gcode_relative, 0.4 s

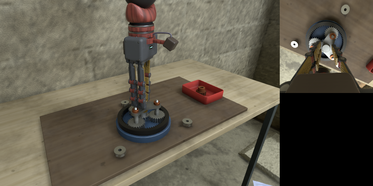R 566 -102 110, 1 0 -100, -2 -100 0, 33. Base. Camera 349 308 367, 43 -78 -46, -88 -47 -3

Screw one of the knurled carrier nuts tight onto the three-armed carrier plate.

G91 G1 X-8.8 Y-3.3 Z30.9 A0.0 B0.0 C2.0 S41.6
